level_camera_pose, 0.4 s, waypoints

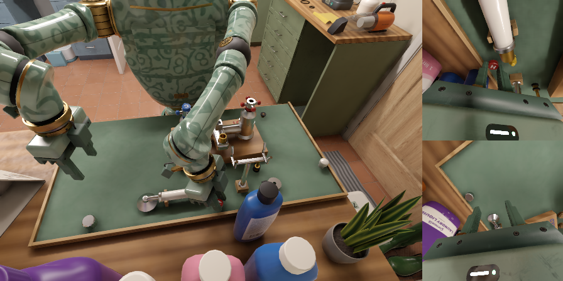R -271 403 270, 1 100 0, 7 0 100, 54. L 35 514 234, 34 93 -15, 39 1 92, 21. Base. Camera 1440, 2 76 65, 100 -3 0
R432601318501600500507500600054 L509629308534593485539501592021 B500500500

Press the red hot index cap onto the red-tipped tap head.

L509589312535592485539500592000
